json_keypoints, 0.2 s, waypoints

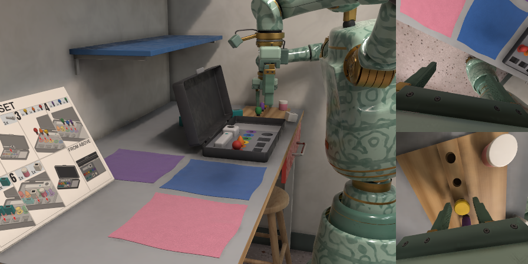R 350 -548 47, 0 0 -100, -98 21 0, 48. L 383 376 267, 0 0 -100, 0 -100 0, 110. Base. Camera 438 1433 469, 11 -96 -27, -99 -11 -1
{"right": {"points": [349.5, -547.3, 166.7, 382.8, -554.8, 46.8, 316.6, -540.5, 46.7]}, "left": {"points": [383.2, 376.1, 386.9, 383.3, 311.1, 266.9, 383.1, 441.1, 266.9]}, "base": [0.0, 0.0, 0.000]}

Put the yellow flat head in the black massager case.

{"right": {"points": [349.5, -547.6, 166.1, 380.8, -554.5, 46.0, 317.5, -540.9, 46.2]}, "left": {"points": [383.2, 376.6, 386.7, 383.3, 311.6, 266.6, 383.2, 441.6, 266.7]}, "base": [0.0, -0.1, 0.000]}
